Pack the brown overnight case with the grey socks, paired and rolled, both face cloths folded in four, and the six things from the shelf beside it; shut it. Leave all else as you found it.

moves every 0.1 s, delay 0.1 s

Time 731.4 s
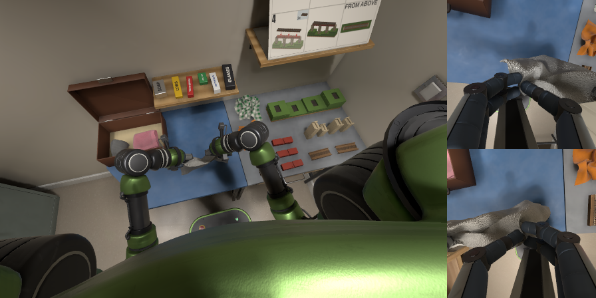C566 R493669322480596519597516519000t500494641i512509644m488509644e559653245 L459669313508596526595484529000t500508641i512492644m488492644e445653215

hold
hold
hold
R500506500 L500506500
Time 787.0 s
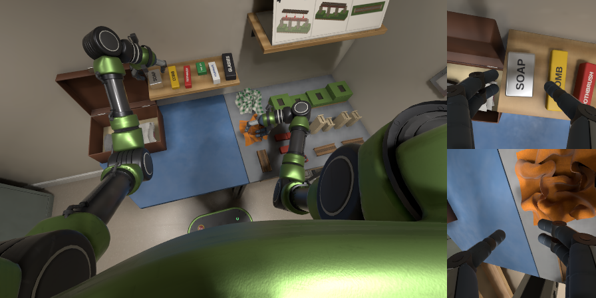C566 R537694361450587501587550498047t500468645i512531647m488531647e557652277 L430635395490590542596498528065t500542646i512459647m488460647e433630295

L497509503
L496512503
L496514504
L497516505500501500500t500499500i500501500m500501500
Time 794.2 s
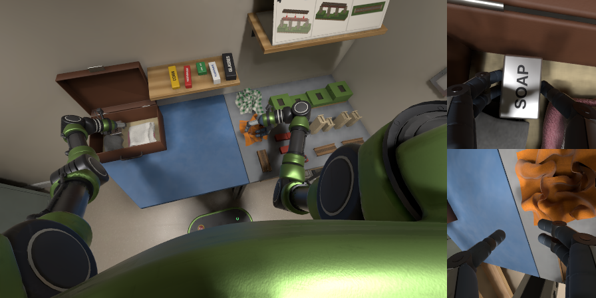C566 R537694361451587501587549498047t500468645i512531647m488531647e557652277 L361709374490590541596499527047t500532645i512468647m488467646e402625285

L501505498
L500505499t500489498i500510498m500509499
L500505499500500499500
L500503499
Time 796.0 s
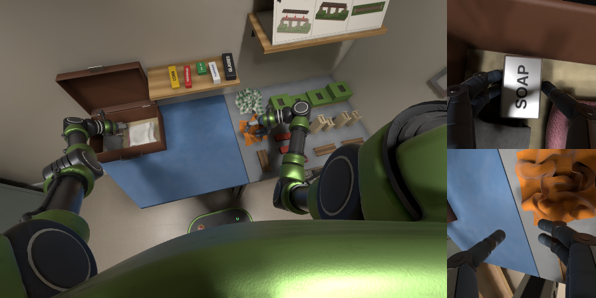C566 R537694361451587501587549498047t500468645i512531647m488531647e557652277 L361712375490591541596498527056t500537645i512464647m488464646e399622288

hold
L501494499
L501487499
L501475499
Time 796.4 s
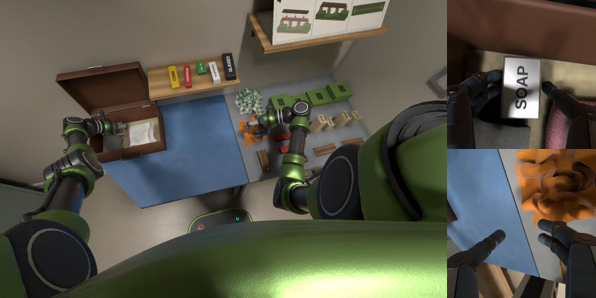C566 R537694362451587501587549498047t500468645i512531647m488531647e557652277 L361712375490591541596498527057t500538645i512464647m488463646e399622288

L501462498
L501463498
L501476498
hold
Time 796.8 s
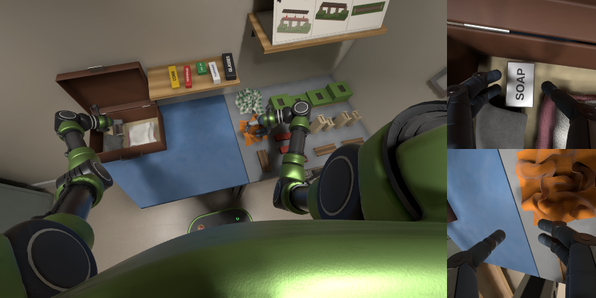C566 R537694361451587501587550498047t500468645i512531647m488531647e557652277 L361701374490590541596499527057t500538645i512464647m488463646e404629283

hold
hold
hold
L504491497
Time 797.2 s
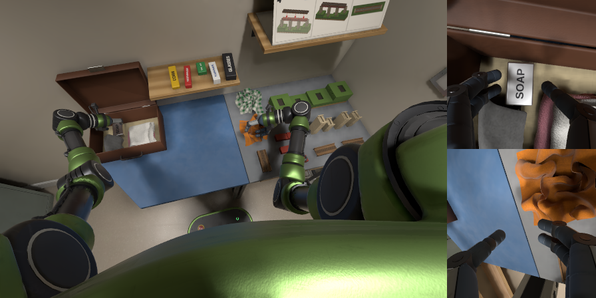C566 R537694362451587501587549498047t500468645i512531647m488531647e557652277 L361700374490591541596498527057t500538645i512464647m488463646e404629282

L508481495t500499500i500501500m500501500
L514469493499500500500
L519461493498500499500
L525455493
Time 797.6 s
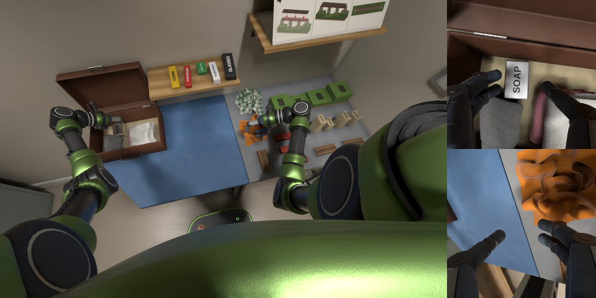C566 R537694361451587501587549498047t500468645i512531647m488531647e557652277 L364693373490591541596498527056t500537645i512464647m488464646e407632280

L528452493498500499500
L530451495498500500500m500501500
L531452497497500500500
L534453499497500499500t500496500i500503500m500503500
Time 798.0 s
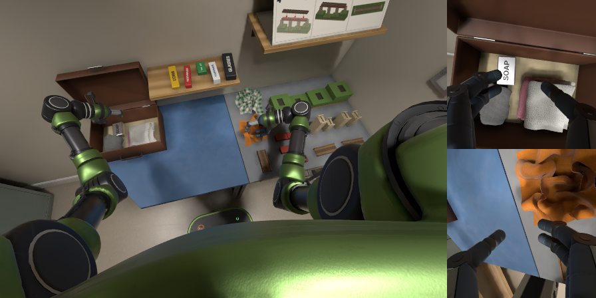C566 R537694362451587501587549498047t500468645i512531647m488531647e557652277 L373677371490592539596499527056t500537645i512464647m488464646e412637276

L536453501497500499500t500498500i500502500m500502500
L538453502497500499500t500497500i500503500m500503500
L540453503497500499500t500500501i500501500m500500501
L542455504497500499500t500496500i500503500m500503500
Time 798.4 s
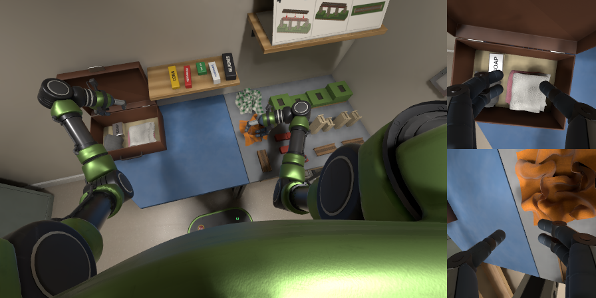C566 R537694362451587501587549498047t500468645i512531647m488531647e557652277 L386661372491593535596499527051t500534645i512466647m488466646e417638278

L544457505497500499500t500499500i500501500m500501500
L545461507497500499500
L545465508497500499500t500499500i500501500m500501500
L546469510497501499500t500499500
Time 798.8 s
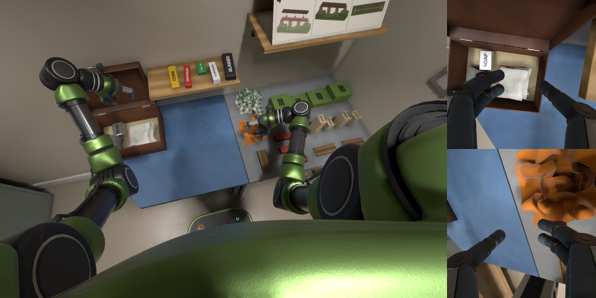C566 R537694362451587501587550498047t500468645i512531647m488531647e557652277 L401647374492594532596499527048t500533645i512468647m488468647e420637282

L546472512496501498500
L547476517495501498500t500496499i500504499m500503499
L548478523494501498500t500499500i500501500m500501500
L548481528493501498500t500497500i500503500m500503500
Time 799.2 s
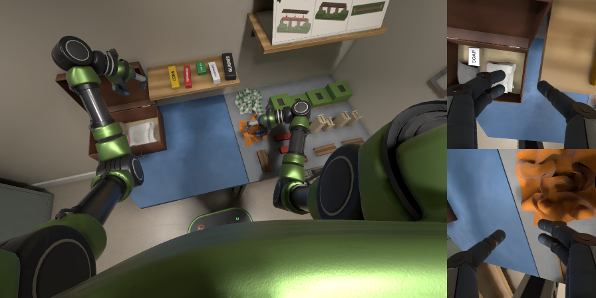C566 R537694362451587501587550498047t500468645i512531647m488531647e557652277 L416638379494596527596499526044t500531645i512470646m488469646e425633289

L548483532493501498500t500500501i500501500m500501500
L547487534493501498500t500497500i500503500m500502500
L545492534493501499500t500501500i500501500m500501500
L541500533493500499500
